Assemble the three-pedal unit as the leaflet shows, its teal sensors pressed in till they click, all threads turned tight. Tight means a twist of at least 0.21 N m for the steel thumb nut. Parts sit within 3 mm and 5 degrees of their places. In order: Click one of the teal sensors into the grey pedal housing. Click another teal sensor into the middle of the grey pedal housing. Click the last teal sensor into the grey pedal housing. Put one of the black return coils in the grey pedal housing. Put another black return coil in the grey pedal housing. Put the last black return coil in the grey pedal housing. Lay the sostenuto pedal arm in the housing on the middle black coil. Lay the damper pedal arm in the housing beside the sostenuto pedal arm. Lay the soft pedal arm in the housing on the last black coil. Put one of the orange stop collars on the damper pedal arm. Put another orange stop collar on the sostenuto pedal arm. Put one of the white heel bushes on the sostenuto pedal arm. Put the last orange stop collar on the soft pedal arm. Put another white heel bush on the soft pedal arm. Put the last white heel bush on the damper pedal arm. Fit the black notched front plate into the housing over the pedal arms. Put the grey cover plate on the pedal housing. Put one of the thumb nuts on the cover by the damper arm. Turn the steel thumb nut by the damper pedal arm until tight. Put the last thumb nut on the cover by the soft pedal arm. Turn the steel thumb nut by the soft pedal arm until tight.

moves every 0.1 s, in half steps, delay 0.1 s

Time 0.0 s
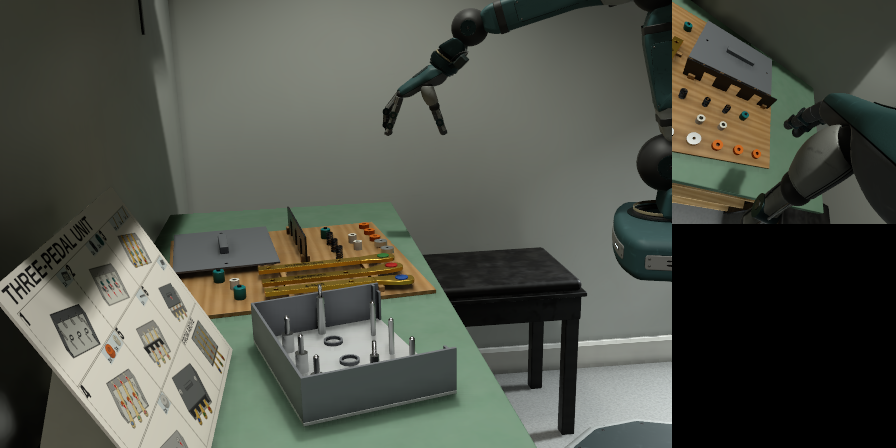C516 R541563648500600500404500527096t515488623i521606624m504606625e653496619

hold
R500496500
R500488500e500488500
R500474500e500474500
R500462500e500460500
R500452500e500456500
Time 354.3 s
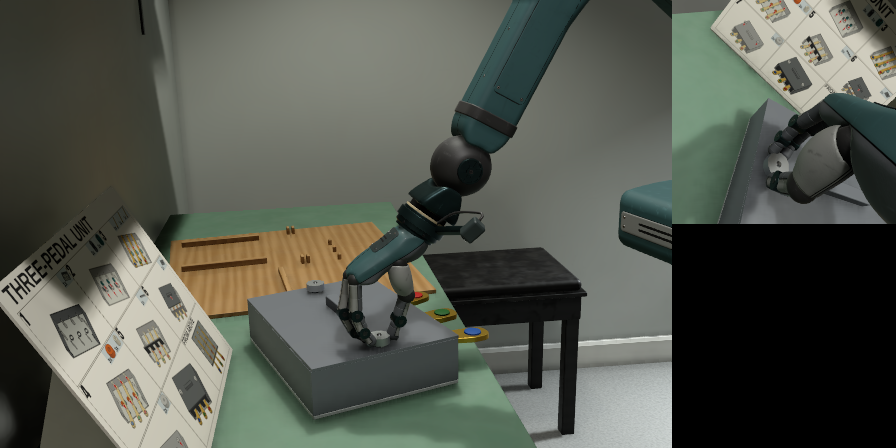C516 R510601470500600491400499497017t509528623i524558625m509563625e588477488

R503502512476534500500t514533487i497485494m496479490
R505502512476532502500
R505502512480528503500t516533487i497486494
R501502510486518503500i496484493m504483492
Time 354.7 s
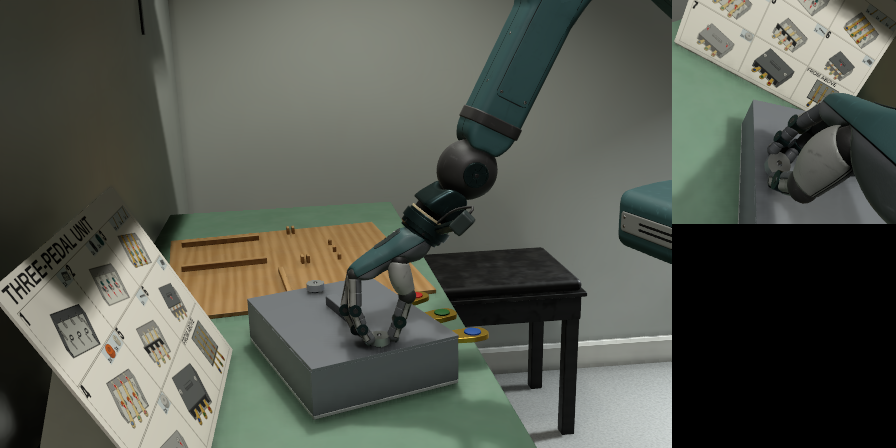C516 R510601470495597475402500518014t508530623i525558625m500560624e588477489

Ri495483492m506483492
hold
hold
Rt512524492i496486494m500485494
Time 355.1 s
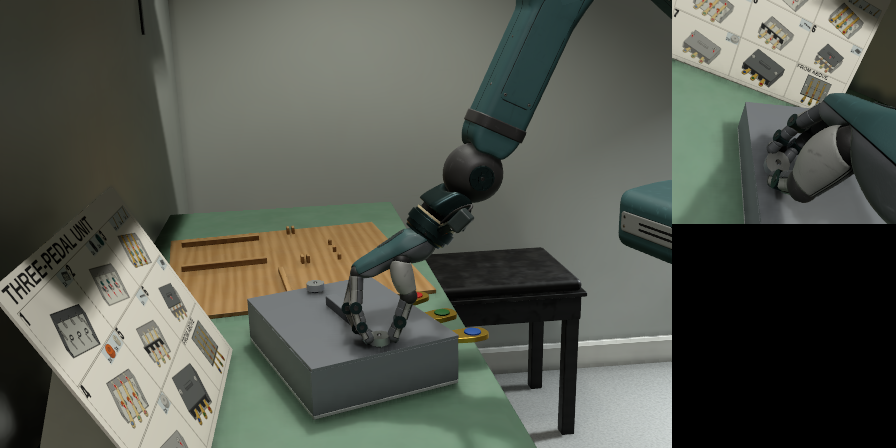C516 R510601471493596472402500522015t509530623i526559626m505561625e588477489

Rt504509498i498494498m499495498
R500500502t498499499i501499499m499502500
Rt498498499i500501499m499504500
Rt499496499i500503499m499506500
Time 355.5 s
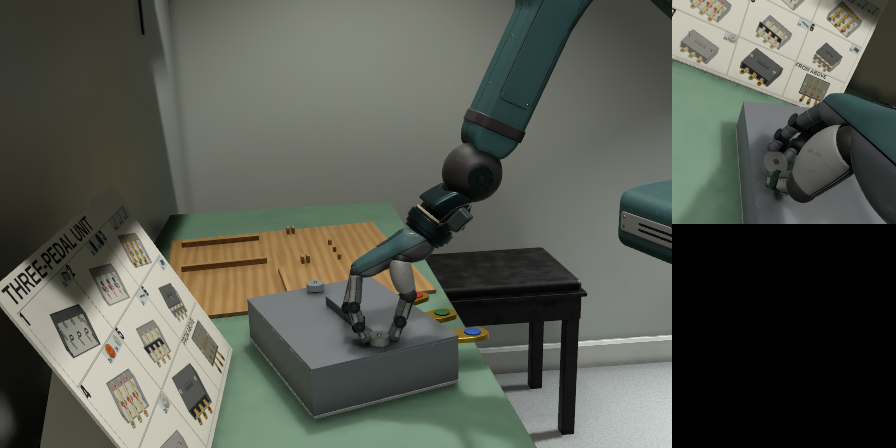C516 R510601471493596472403500523018t510528623i526561626m504561625e588477489

Rt503491501i500512500m500512501
Rt505493502i500512500m501513501
Rt505497502i498508500m503512501
Ri498501500m502509501
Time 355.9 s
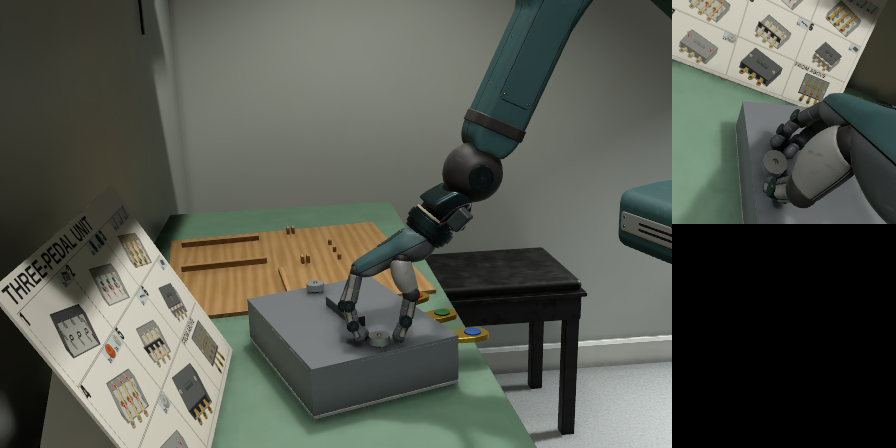C516 R510601471493596472403500523035t512521624i526571625m504571625e588477489

Ri498498500m503505501
Rt501501500
Rm501501501
Rm500499500
R500498498
R502480498m499498500
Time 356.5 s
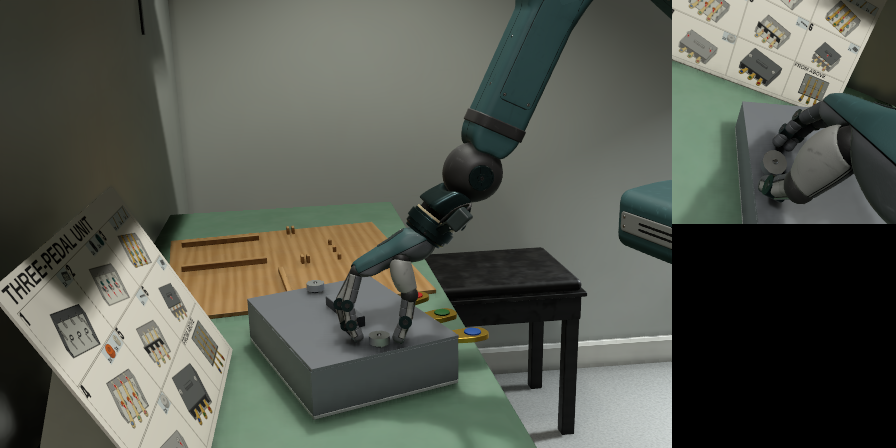C516 R510601471493596472403500523039t515521625i524572625m508578625e588477489

R504456500502498500500t500493500i500507500m499504500
R516438501506494500500t500481500i500519500m499516500
R530432504510488497500t500470499i500529500m499527500
R544434505516480497500t500473498m500524500
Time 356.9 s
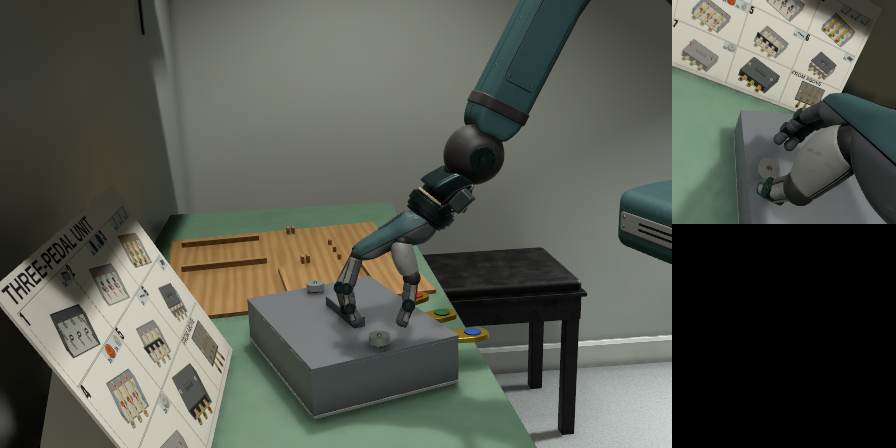C516 R512592472494596474402500521061t515510625i524584626m507587626e597470490

R557436506520476497500
R561436508522472497500i500506498
R561438508522472497500i500504499
R557442506520472499500
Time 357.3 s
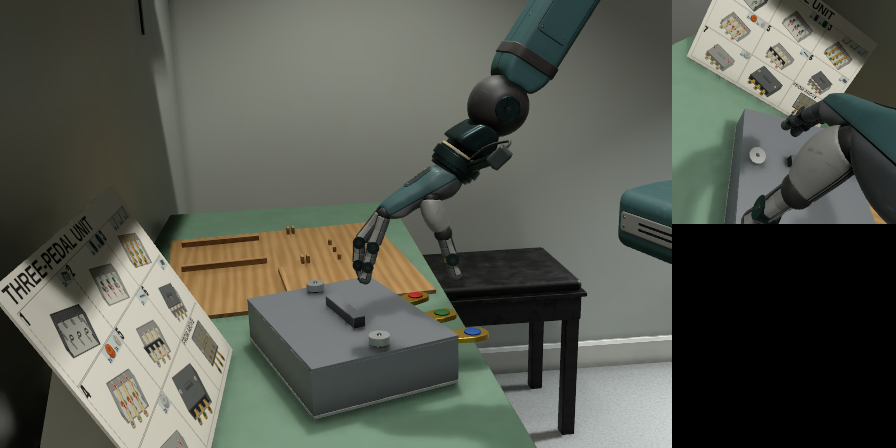C516 R522581474498599485400499506096t515488623i524603625m507606626e608462492

R552446505518474499500
R542456503514480499500
R532470502510484499500
R516484501506492500500
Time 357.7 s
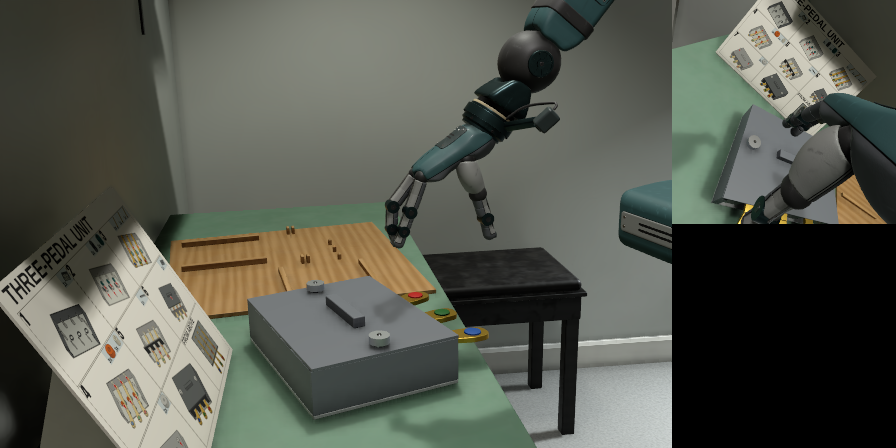C516 R532570475500600497401500489096t515488623i524606624m507606626e623456494

hold
hold
hold
hold
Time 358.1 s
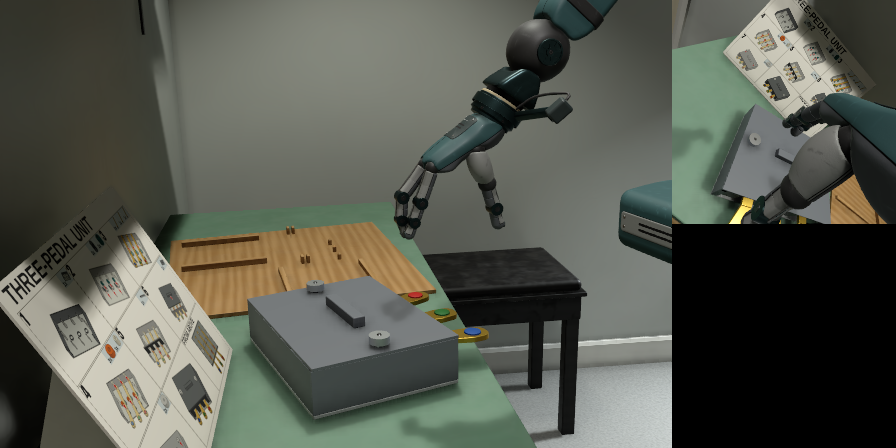C516 R534568476500600500401500485096t515488623i524606624m507606626e626455494

hold
hold
hold
hold
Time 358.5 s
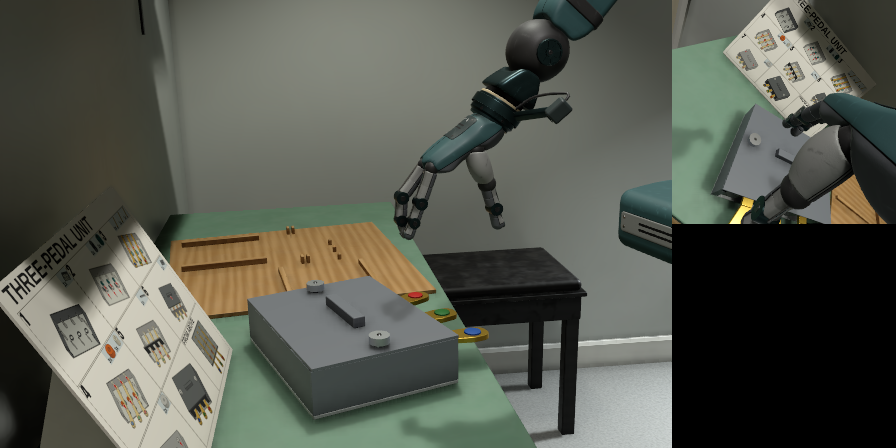C516 R534568476500600500401500485096t515488623i524606624m507606626e626455494

hold
hold
hold
hold
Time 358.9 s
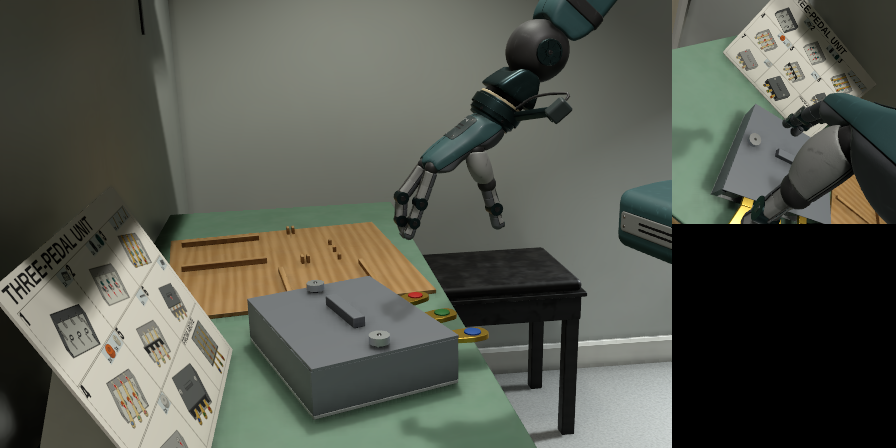C516 R534568476500600500401500485096t515488623i524606624m507606626e626455494

done
